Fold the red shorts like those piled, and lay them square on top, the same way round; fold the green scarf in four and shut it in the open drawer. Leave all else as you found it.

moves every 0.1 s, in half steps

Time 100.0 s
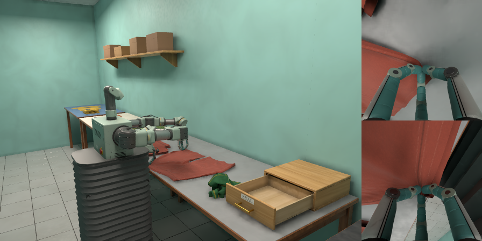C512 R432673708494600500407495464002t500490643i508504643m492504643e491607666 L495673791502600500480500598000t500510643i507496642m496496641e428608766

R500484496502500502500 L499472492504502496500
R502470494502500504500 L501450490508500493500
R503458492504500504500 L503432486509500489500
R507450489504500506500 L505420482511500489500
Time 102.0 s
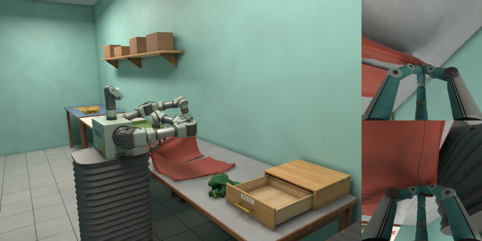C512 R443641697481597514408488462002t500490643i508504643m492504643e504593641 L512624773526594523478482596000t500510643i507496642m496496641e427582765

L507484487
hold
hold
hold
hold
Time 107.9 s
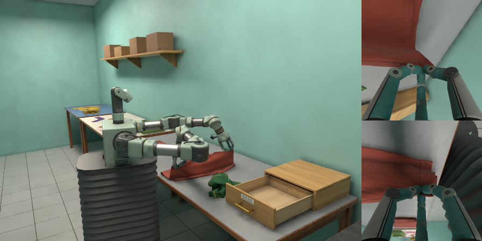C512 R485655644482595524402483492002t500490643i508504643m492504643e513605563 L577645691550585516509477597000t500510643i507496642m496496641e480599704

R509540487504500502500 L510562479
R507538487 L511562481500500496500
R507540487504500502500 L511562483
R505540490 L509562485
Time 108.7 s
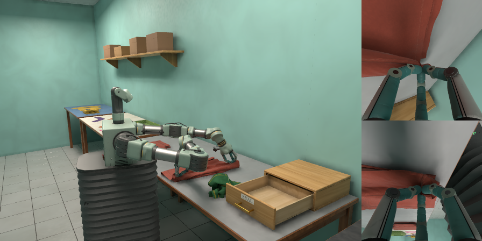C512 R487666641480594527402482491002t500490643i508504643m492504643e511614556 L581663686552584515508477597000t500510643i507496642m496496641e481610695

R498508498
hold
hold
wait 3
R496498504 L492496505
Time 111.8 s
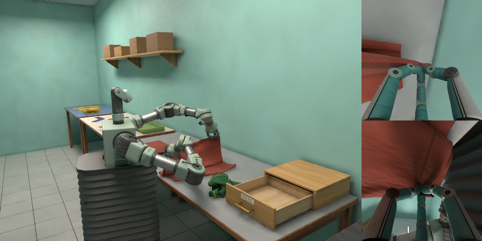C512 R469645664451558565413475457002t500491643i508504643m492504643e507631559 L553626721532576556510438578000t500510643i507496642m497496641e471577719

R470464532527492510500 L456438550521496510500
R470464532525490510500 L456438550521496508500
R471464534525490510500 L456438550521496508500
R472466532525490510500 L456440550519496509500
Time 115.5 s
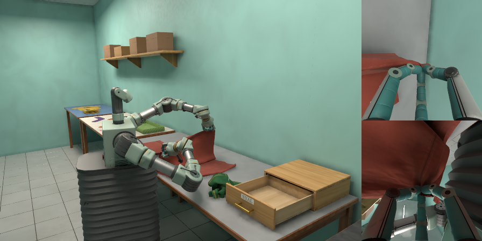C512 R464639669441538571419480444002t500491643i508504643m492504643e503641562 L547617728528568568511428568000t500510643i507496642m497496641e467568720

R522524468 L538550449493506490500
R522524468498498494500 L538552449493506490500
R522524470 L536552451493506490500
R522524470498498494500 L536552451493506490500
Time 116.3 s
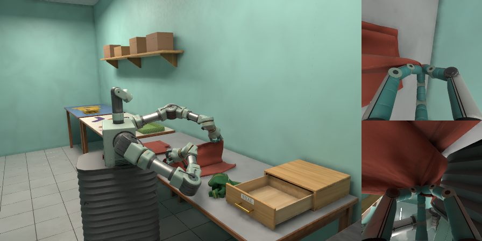C512 R472647659442543570419484443002t500491643i508504643m492504643e501641552 L560634712538570561509432572000t500510643i507496642m497496641e475579710

R520524472495498492500 L537554453489506489500e524558468
R520524472495498492500 L537554455485506487500
R520524472493498492500 L535554455483506487500
R520524472493498492500 L535554455481506487500
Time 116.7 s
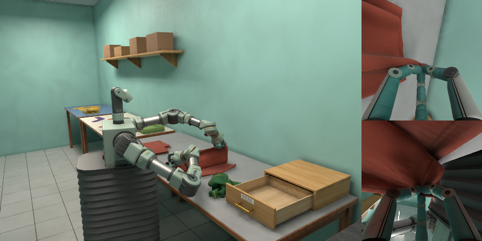C512 R475651655443547568419485443002t500491643i508504643m492504643e500640548 L566643705544571555507437577000t500510643i507496642m497496641e478586706

R520524472493498492500 L535554455481506487500e514550473
R520524472493498490500 L535556455481506487500e516552469
R520524472493498490500 L535556455481506485500e514550469
R520524474493500490500 L535558455481506485500t500476483
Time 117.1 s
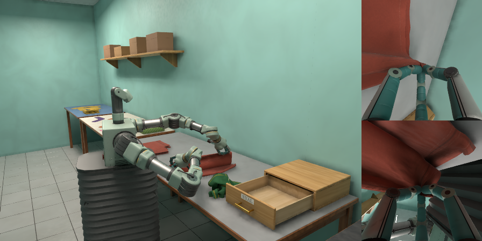C512 R479655651445551566419487443002t500491643i508504643m492504643e500638544 L572652697550573546505445583000t500510643i507496642m497496641e480593702

R520524474493500490500 L533558457481506485500
R518522475493498492500 L533554459481506487500
R516520479493498492500 L527548464483504489500
R513516483 L522538472485504491500
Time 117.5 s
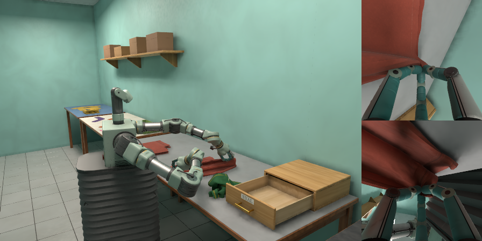C512 R482659647447556564419488443002t500491643i508504643m492504643e499637541 L577661691555574538504452588000t500510643i507496642m496496641e481602699

R507510489 L513524483
hold
hold
hold
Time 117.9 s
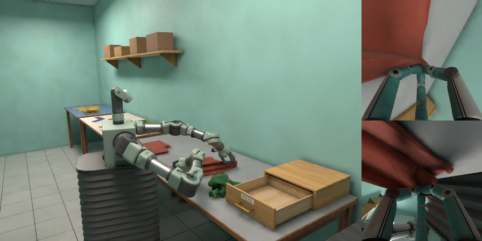C512 R483660646447557563419488443002t500491643i508504643m492504643e499637540 L579663689557574535504455589000t500510643i507496642m496496641e482605697

hold
Ri470484473m531483472 Lt500476484m525516476
Rt500515490i479489483m522488482 Lt500485490i480512484m516511486
Rt500497499i498500497m502500497 Lt500502500i500500499m497500500
Rt500484503i514509503m487509503 Lt500515503i515492504m482491505
Rt500482504i517511504m484511504 Lt500518504i518489505m479489506
Rt500483504i517512505m482512504 Li518489504m481490505
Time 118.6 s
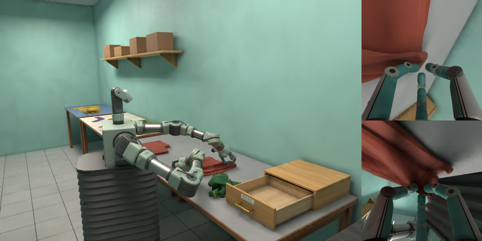C512 R483660645447557563419488443023t500478645i516509645m484509645e499637540 L579663689557574535504455589023t500521646i516491645m485491645e482605697

Rt500493501i508505502m492505502 Lt500506501i508495502m491495502
Rt500499500
Rt500502500i499499500m501499500 Li499501500
Lm501500500
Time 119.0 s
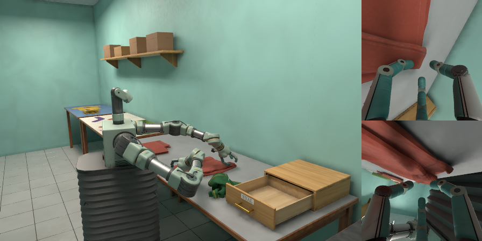C512 R483660645447557563419488443041t500472647i524514647m475514647e499637540 L579664689557574535504455589040t500527647i524486647m476486646e482605697

Rm501499500 L496496500
hold
hold
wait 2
R498498502
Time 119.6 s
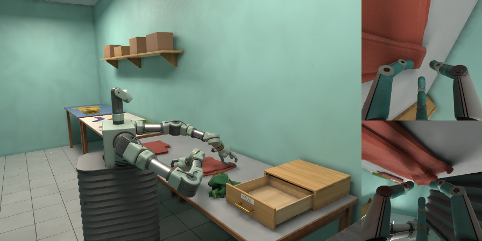C512 R483660646447557563419488443038t500473647i523514647m476514647e499637540 L579663689557574535504455589039t500527647i524486647m477486646e482605697

R498498504
hold
hold
hold
R500496496 L498496496m499500500
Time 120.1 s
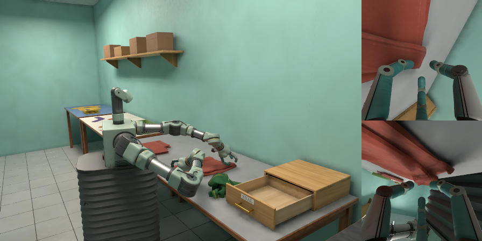C512 R483661646447557563419488443038t500473647i523514647m476514647e499637541 L579663689557574535504455589039t500527647i524486647m477486646e482605697

R505496488t500499500i501501500m499501500 L501496490t500501500i501499500
R510496479 L505492482
R518494471t500498500i502501500m498501500 L506488477t500502500m499499500
R520492468 L504484478t500501500
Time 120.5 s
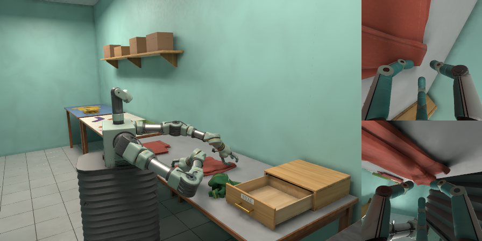C512 R485660643447557563419488443041t500472647i524514647m475514647e499636539 L580663687557574535504455589041t500528647i525486647m476486646e482605694

R521490466t500498500 L500478480t500502500i501499500m498499500
R522488468 L495474484t500501500
R524486468498502498500i501501500m499501500 L491470489t500502500i502499500
R524480470490508497500t500499500 L485464493496498502500t500501500
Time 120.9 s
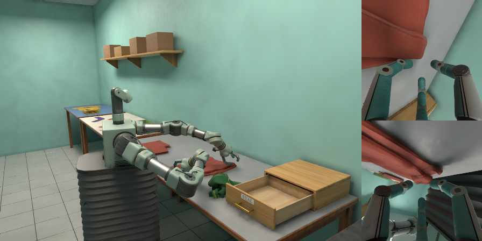C512 R489659638448557563419488443043t500470647i525515647m474515647e497634535 L580660684557574535504455589044t500530647i526485647m474485647e483603692

R524470470482514495500t500498500i502501500m498501500 L480456498490500505500t500501500i502499500m499499500
R528454470473520492500 L470442502487500507500t500501500
R530440470467526492500i502501500m498501500 L459430509483500509500t500502500m498499500
R532424473463528491500 L447416514481500510500
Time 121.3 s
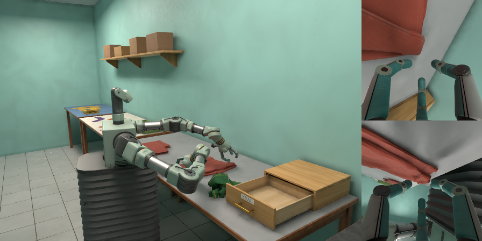C512 R493655634453564561415486450047t500468647i527516647m473516647e499626531 L578654683555577531505459591046t500531647i527484647m473484647e482597697

R531416480461530491500t500499500 L437410517479500510500i501499500m498499500
R529414488461530491500i501500500 L431410519481500510500t500501500
R524418494463532491500 L429414521481500512500
R518426503465534493500 L427422522483498513500i501500500
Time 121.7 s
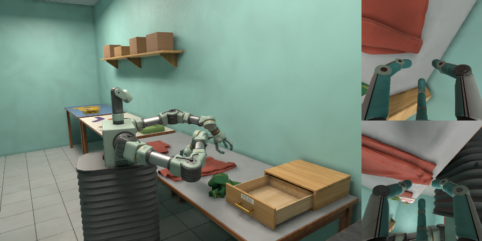C512 R499642630467579552406481470049t500467647i528516647m472516647e503613533 L568640686551583522507470595050t500533647i528483647m471483647e477587710

R515432507469538494500t500499500i501501500m499501500 L426426524485494515500t500501500i501500500m499500500
R513438511471540494500 L422430526487492517500
R511440513473542494500t500499500m499501500 L418432530489492519500
R511442515473542494500 L412434535489492519500
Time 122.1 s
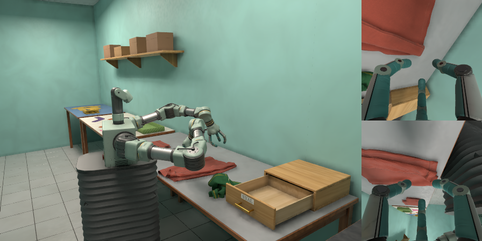C512 R502634631478586545402481490051t500467647i529517647m471517647e506602538 L558630689544588518506477597051t500534647i529483647m471483647e472578718

R509442517475542494500t500499500i501500500m499500500 L409436537489492519500t500501500i501499500m499499500
R509444517476542496500 L405438541489492519500
R509446517475542494500t500499500m499500500 L401438544489492519500i501499500
R510448519473544494500 L395440548489492519500
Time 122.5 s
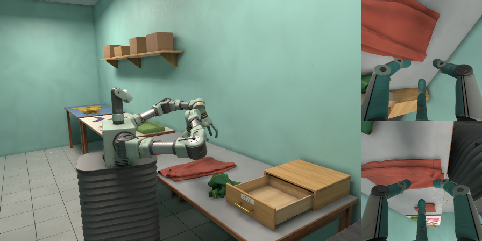C512 R504624633491593536403484517053t500466647i530517647m470517647e509592546 L542620696534593514504484599053t500535647i530483647m470483647e464570727

R510450521473544494500t500499500i501501500m499501500 L390442551489492519500t500501500i501500500
R508452523475544494500 L386444555489492519500
R508454525476542496500 L382446557489492519500i501500500m499500500
R506456528476542496500 L378448560489492519500
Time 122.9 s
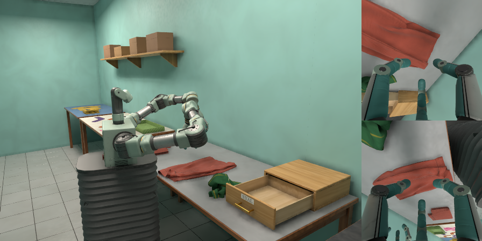C512 R506617636501597523409491541055t500465647i531518647m469518647e510581555 L525611704524597510501489599055t500536647i531483647m470482647e453564737

R506458528476542496500 L376452560489492519500
R504466526478536496500 L390460553491494517500
R504472522482528495500 L409468543493494513500
R501484514488518497500 L440480527
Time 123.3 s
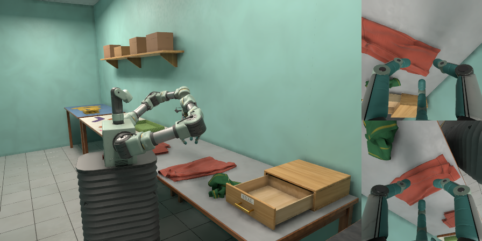C512 R507612640506599511419498559055t500465647i531518647m469518647e509571566 L508605712516599506498494600055t500536647i531482647m469483647e440561746

R500490506 L469488512498498506500
hold
L496496498500500502500
hold
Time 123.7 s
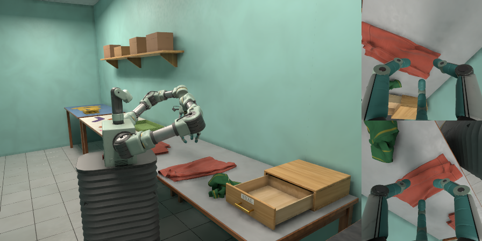C512 R508611641507599507422501562055t500465647i531518647m469518647e508569569 L504604714513599505497495600055t500536647i531482647m469483647e438560748

hold
hold
hold
R498498496 L500498496
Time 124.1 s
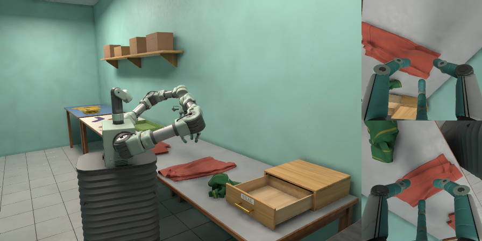C512 R508611641507599507422501562055t500465647i531518647m469518647e508569569 L504604714513599505497495600055t500536647i531482647m469483647e438561748

R500498494 L502498496
hold
hold
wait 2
B500500501
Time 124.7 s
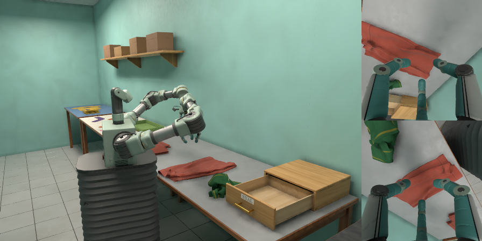C512 R508611640507599508422501562055t500465647i531518647m469518647e508569568 L504604714513599505497495600055t500536647i531482647m469483647e438561748

B501496509
B502490523
B503484540
B504478554
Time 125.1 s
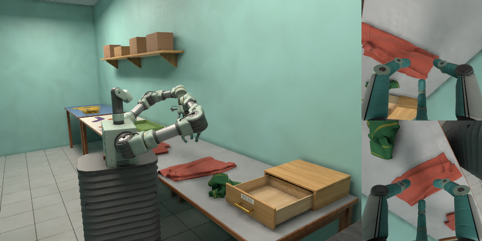C512 R508611644507599508418501558055t500465647i531518647m469518647e513569572 L500604718513599506491495599055t500536647i531482647m469483647e432560747

B505474565
B505472571
B506472571
B506473566
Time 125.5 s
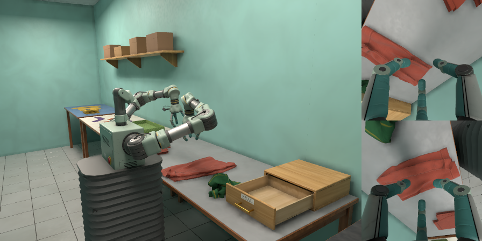C512 R508611655505599509408501540055t500465647i531518647m469518647e527569585 L486604725511599508471495596055t500536647i531482647m469483647e413561741

B505477558
B503482546
B502488530
B501495513
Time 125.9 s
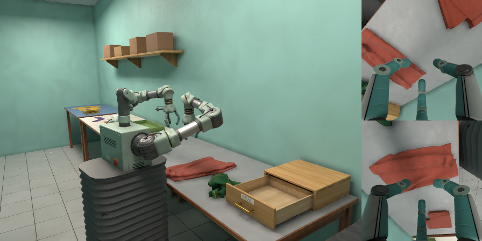C512 R507611663503599510404501527055t500465647i531518647m469518647e535569597 L475604729510599510459495591055t500536647i531482647m469483647e401561735

hold
hold
hold
hold
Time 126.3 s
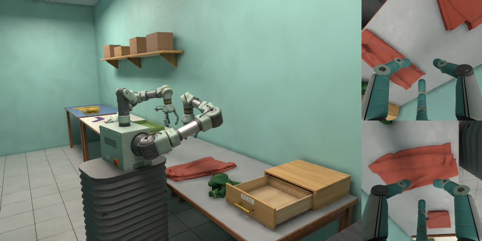C512 R506611664504599510404501527055t500465647i531518647m469518647e535569597 L474604730510599510458495591055t500536647i531482647m469483647e400561735

R500498496
hold
hold
hold
hold
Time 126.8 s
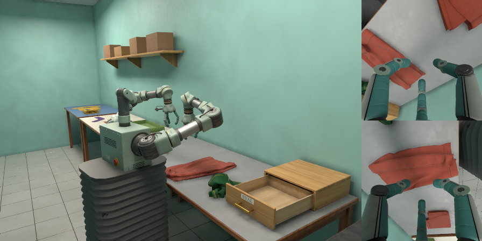C512 R507611664503599510404501527055t500465647i531518647m469518647e535569597 L474604730510599510458495591055t500536647i531482647m469483647e400561735

Rt500505502i498499502m502499502
Rt500528502i494499506m504497506
Rt500549495i490498508m508495508
Rt500558484i482494505m516490505
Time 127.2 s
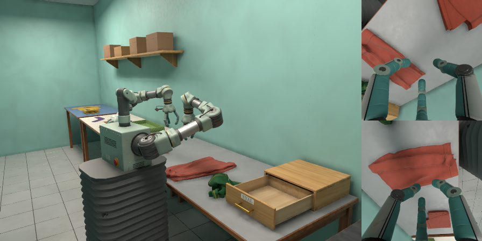C512 R507611664503599510404501527027t500499648i526518654m472516654e535569597 L474604730510599510458495591055t500536647i531482647m469483647e400561735

Rt500542483i487495503m512493503
Ri491497501m508495501
Rt500507495i495498500m504497500
Rt500500499i495497497m505497497
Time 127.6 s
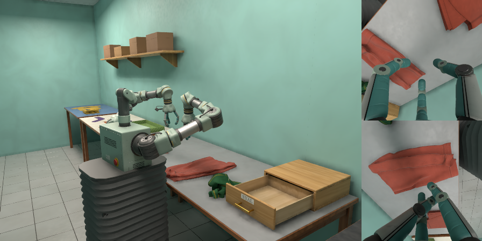C512 R507611664503599510404501527030t500530633i515514656m483509656e535569597 L474604730510599510458495591055t500536647i531482647m469483647e400561735

Rt500489507i495494485m507496485
Rt500477513i499495467m503499467
Rt500475512i506499459m499501458
Ri509503467m493505470
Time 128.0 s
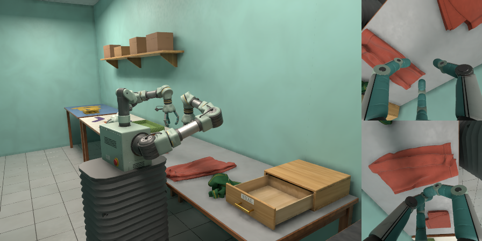C512 R507611664503599510404501527014t500515640i514506623m486505623e535569597 L474604730510599510458495591055t500536647i531482647m469483647e400561735

Rt500487506
Rt500491504i503503496m497503492
Rt500495502i501501498m497502497
Rt500496501m498501497
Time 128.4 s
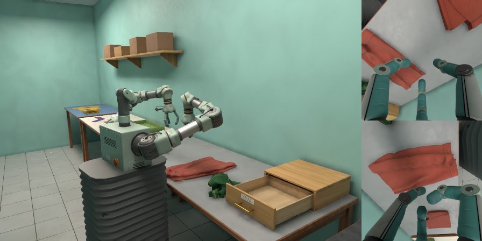C512 R507611664503599510404501527009t500501647i516509610m484509609e535569597 L474604730510599510458495591055t500536647i531482647m469483647e400561735

R492500501500492500500
R484500505500484500500
R473504510498470498500
R463506515498460498500
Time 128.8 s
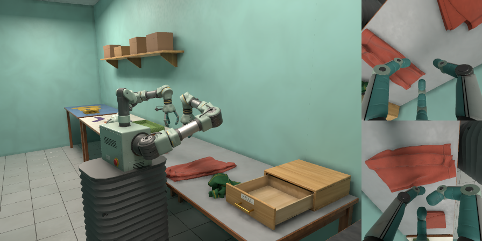C512 R504612665503600509402501518009t500500647i516509609m483510608e535569598 L474604730510599510458495591055t500536647i531482647m469483647e400561735

R459510515498452498500
R455514517498450498500
R457516515498450498500
R457518513498448498500
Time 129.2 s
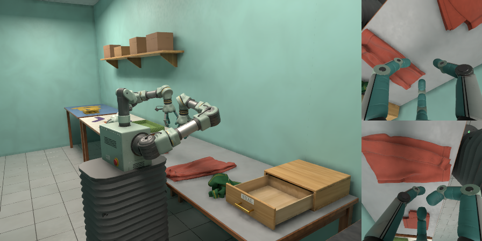C512 R498614668502600509400502492009t500500647i516509609m483510608e533569603 L474604730510599510458495591055t500536647i531482647m469483647e400561735

R459520513498448498500
R461522511498448498500
R461526511498448498500
R463526509498448498500
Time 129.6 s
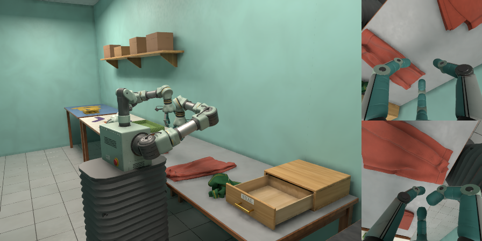C512 R492618670500600507407503465009t500500647i516509609m483510608e531570608 L474604730510599510458495591055t500536647i531482647m469483647e400561735

R462528507498448498500
R464528507498448498500
R464532505498448498500
R466532505498448498500
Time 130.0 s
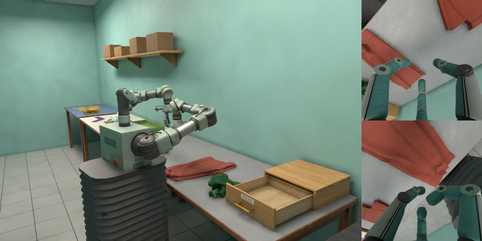C512 R486623671500600506420503440009t500500647i516509609m483510608e529571612 L474604730510599510458495591055t500536647i531482647m469483647e400561735

R468534502498450498500
R468536502498448498500
R470538500500448498500
R470538500498448498500
